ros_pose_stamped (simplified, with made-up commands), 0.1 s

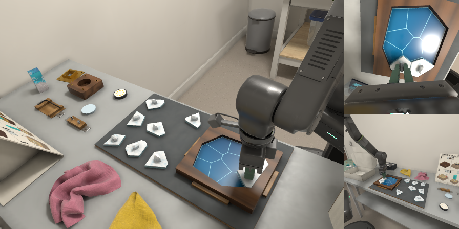R 495 65 847, 0 0 -100, -73 -68 0, 11. Base. Camera 787 331 1386, -29 -68 -67, -88 47 -10
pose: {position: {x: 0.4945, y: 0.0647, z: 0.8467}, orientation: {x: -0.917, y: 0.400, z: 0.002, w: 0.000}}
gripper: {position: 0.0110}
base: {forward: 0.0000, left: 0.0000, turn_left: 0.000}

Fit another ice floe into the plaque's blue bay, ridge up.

pose: {position: {x: 0.4943, y: 0.0646, z: 0.8464}, orientation: {x: -0.917, y: 0.400, z: 0.002, w: 0.001}}
gripper: {position: 0.0250}
base: {forward: -0.0001, left: 0.0002, turn_left: 0.000}
